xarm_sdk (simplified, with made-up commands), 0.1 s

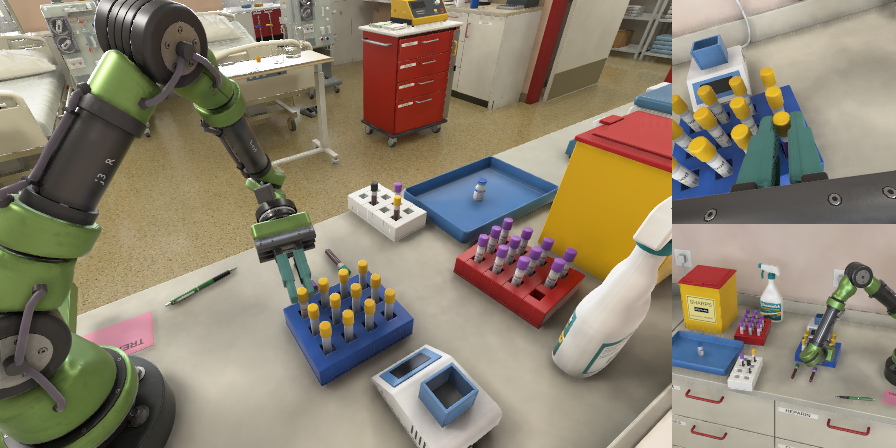R 298 16 78, -16 -90 -40, -98 17 0, 14. Camera 184 -331 477, 37 70 -61, 86 -50 -5
arm.set_servo_cartesian([297.7, 15.5, 78.4, 179.8, -66.3, -99.8])
arm.set_gripper_position(127)

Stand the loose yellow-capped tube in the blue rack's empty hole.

arm.set_servo_cartesian([297.7, 15.4, 78.4, 179.8, -66.2, -99.8])
arm.set_gripper_position(262)
